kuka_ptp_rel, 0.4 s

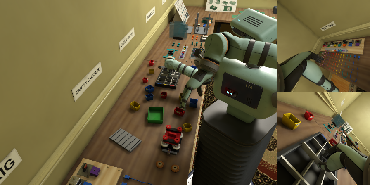R joints -31 15 78 93 34 -104 100, -184 -683 38, -5 -2 -100, -84 -53 5, 0, tips 12 33 104, 20 45 105, 5 44 105. L joints 140 43 -91 88 131 -97 103, 468 -10 514, 0 1 -100, -100 0 0, 81, tips 13 10 103, 18 -89 104, 3 -90 105. Torso joints 267. Base. Camera 974 327 985, -51 -63 -59, -76 65 -4

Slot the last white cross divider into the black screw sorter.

R: PTP_REL {A1 -0.30, A2 -0.63, A3 -0.16, A4 0.01, A5 -0.19, A6 2.28, A7 -0.44}
